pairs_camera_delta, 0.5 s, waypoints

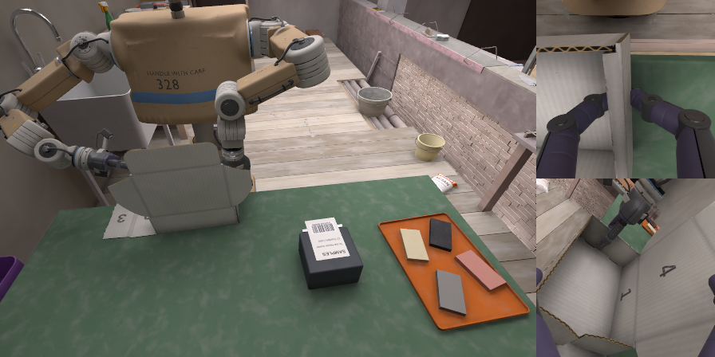R -321 -27 743, 97 16 16, 16 1 -99, 126, tips 0 -85 139, 0 86 139. L -100 46 842, -4 75 66, 99 -6 12, 2, tips 0 10 144, 0 -9 144. Base. Camera 615, -5 -75 -66

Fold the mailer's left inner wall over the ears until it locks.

R: position x=+131 y=-5 z=-28 rotation rx=-35.8 ry=+3.8 rz=-1.3 thumb thumb_x=+0 thumb_y=+9 thumb_z=+5 index index_x=+0 index_y=-12 index_z=+7 | L: position x=+1 y=+0 z=+2 rotation rx=+0.3 ry=+3.0 rz=+2.5 grip=-2 thumb thumb_x=+0 thumb_y=-25 thumb_z=-15 index index_x=+0 index_y=+35 index_z=-23 | base forward=+0 left=+0 turn_left=+0.0
